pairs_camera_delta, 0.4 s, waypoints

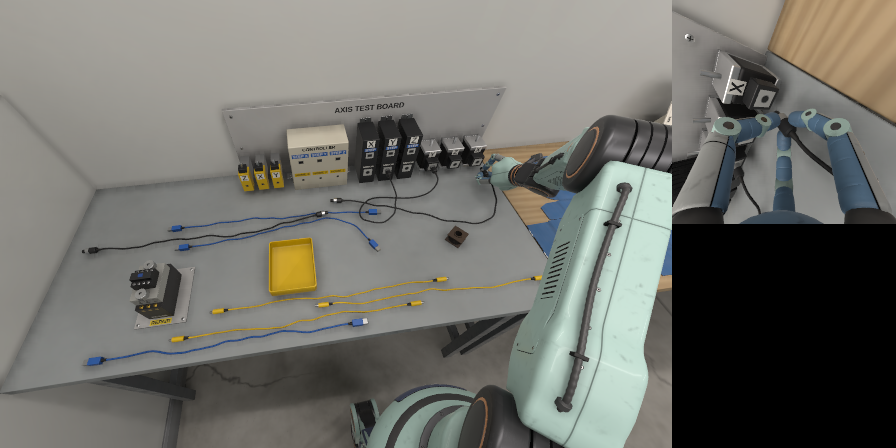R 488 -169 917, -7 -24 97, 3 97 24, 13, tips 0 -14 144, 13 7 145, -14 8 146. Base. Head -8 54. Camera 1542, 0 -59 -81

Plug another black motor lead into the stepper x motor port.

position x=-1 y=-7 z=+8 rotation rx=+0.5 ry=+0.3 rz=+0.1 grip=-13 thumb thumb_x=+0 thumb_y=+3 thumb_z=-1 index index_x=-26 index_y=-4 index_z=-15 middle middle_x=+27 middle_y=-8 middle_z=-17 | base forward=+0 left=+0 turn_left=+0.0
